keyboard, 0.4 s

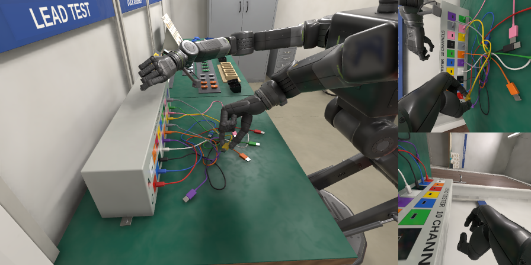R -180 237 576, -83 42 -37, 21 -37 -90, 6, tips 17 31 106, 18 62 108, 6 43 74, -10 40 66, -21 39 59. L 71 341 448, -34 77 -54, 85 0 -53, 3, tips 16 -35 124, 16 -60 126, 7 -45 63, -10 -43 55, -22 -42 51. Base. Camera 431, -1 56 83, 100 2 0

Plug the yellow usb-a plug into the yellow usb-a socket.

R> x1 L> a27 r8 w5 e15 j1 x3 thumb 1 -5 -3 index 1 6 -4
